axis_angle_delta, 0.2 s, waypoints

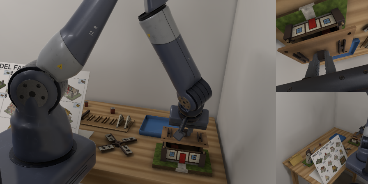R 349 -325 935, 60 10 -79, -15 99 1, 15. Base. Camera -396 -391 1305, 90 29 -32, 32 -94 6

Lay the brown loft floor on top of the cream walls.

position: 0.0 -0.1 0.1; rotation: -0.11 0.68 -0.72 0.1; gripper: 0.8
base: 0.0 0.0 0.0
